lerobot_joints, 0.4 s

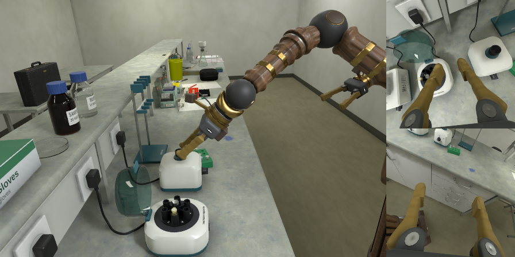R joints 133 47 43 146 11 24 96, 375 -50 189, 46 74 -49, 85 -52 2, 100. L joints 128 3 -61 97 -80 36 -75, 490 632 203, 54 43 -72, 63 -78 1, 30. Torso joints 429. Camera 2 1026 533, 69 -61 -40, -68 -74 -5
{"right_j1.pos": 132.7, "right_j2.pos": 47.0, "right_j3.pos": 42.8, "right_j4.pos": 145.7, "right_j5.pos": 11.5, "right_j6.pos": 24.1, "right_j7.pos": 96.3, "right_grip.pos": 100, "left_j1.pos": 128.3, "left_j2.pos": 2.8, "left_j3.pos": -61.1, "left_j4.pos": 96.8, "left_j5.pos": -79.5, "left_j6.pos": 36.1, "left_j7.pos": -74.6, "left_grip.pos": 30, "t1.pos": 429.5}

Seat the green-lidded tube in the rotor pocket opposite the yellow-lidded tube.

{"right_j1.pos": 132.7, "right_j2.pos": 47.0, "right_j3.pos": 42.9, "right_j4.pos": 145.7, "right_j5.pos": 11.4, "right_j6.pos": 24.1, "right_j7.pos": 96.3, "right_grip.pos": 100, "left_j1.pos": 121.1, "left_j2.pos": -10.5, "left_j3.pos": -60.0, "left_j4.pos": 90.9, "left_j5.pos": -97.6, "left_j6.pos": 37.6, "left_j7.pos": -39.3, "left_grip.pos": 30, "t1.pos": 429.5}
